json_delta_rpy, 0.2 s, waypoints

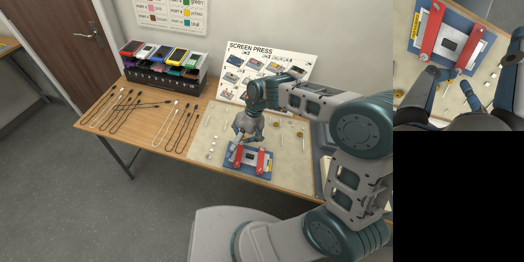R 456 32 82, 0 0 -100, 51 86 0, 15, tips 0 -17 157, 124 0 138, 0 17 158, -124 0 138. Base. Camera 13 173 690, 59 8 -80, 13 -99 0

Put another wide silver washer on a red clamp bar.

{"arm": {"position": {"x": -3.3, "y": 8.4, "z": 8.4}, "rotation": {"roll": -1.1, "pitch": 0.6, "yaw": 0.7}, "grip": 0.08, "thumb": {"thumb_x": 0.0, "thumb_y": 1.0, "thumb_z": 0.0}, "index": {"index_x": -0.1, "index_y": 0.0, "index_z": 0.3}, "middle": {"middle_x": 0.0, "middle_y": -1.0, "middle_z": 0.0}, "ring": {"ring_x": 0.2, "ring_y": 0.0, "ring_z": 0.2}}}
